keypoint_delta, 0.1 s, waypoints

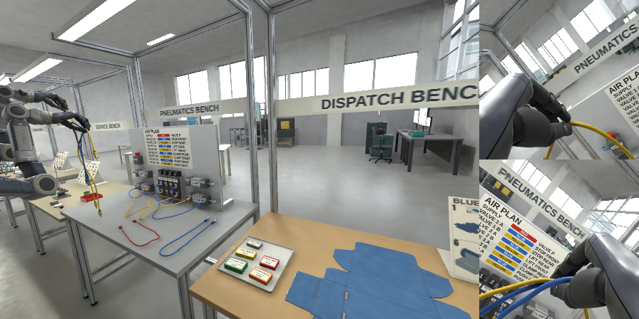R -773 4 1002, 36 74 57, 40 -67 63, 0, tips 11 42 124, 18 54 126, 4 57 124, -13 50 122, -28 51 109. L -1037 -124 1224, 36 74 57, -40 67 -63, 0, tips 17 -40 126, 22 -55 127, 4 -54 123, -13 -49 122, -27 -51 109. Base. Camera 1416, -1 19 98, 100 6 0

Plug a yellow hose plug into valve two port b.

R500499499499504497502498503t507527488i502484493m500494497r500498499 L500500499497502498501496504t502469486i498517493m500503499 B500500500
